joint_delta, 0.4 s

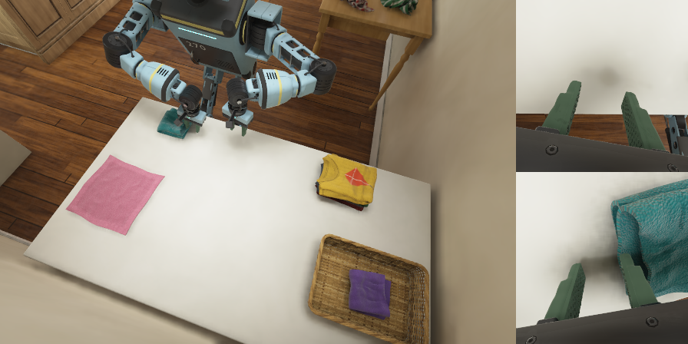R joints 121 -3 -108 87 94 -82 88, 428 56 36, 0 -16 -99, 3 -99 16, 40. L joints 125 62 -95 121 94 -89 48, 431 284 136, 0 -1 -100, -19 -98 1, 46. Torso joints 394. Base. Camera 1009 539 969, -45 -12 -88, -34 94 5

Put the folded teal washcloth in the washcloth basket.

R534547536555520523502500 L502500501501501498500500 T499 B500500500
